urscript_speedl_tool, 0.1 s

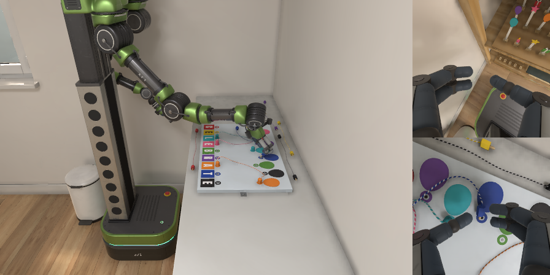R 240 712 1130, 40 91 8, 42 -10 -90, 25, tips 0 -22 129, 12 20 131, -12 21 131. L -242 846 1735, 46 78 42, 39 25 -89, 25, tips 0 22 129, 12 -20 130, -12 -21 130. Base. Camera 1629, -1 50 87, 100 3 0

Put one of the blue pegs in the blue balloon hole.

speedl(in_tool([-0.003, -0.001, 0.089, 0.00, 0.00, 0.00]), a=5) # right
rq_move(204) # right
set_thumb([0.000, 0.000, 0.000]) # right
set_index([0.000, 0.000, 0.000]) # right
set_middle([0.000, 0.000, 0.000]) # right
speedl(in_tool([0.000, 0.000, 0.000, 0.00, 0.00, 0.00]), a=5) # left
rq_move(204) # left
set_thumb([0.000, 0.000, 0.000]) # left
set_index([0.000, 0.000, 0.000]) # left
set_middle([0.000, 0.000, 0.000]) # left
set_base([0.000, 0.000, 0.00])
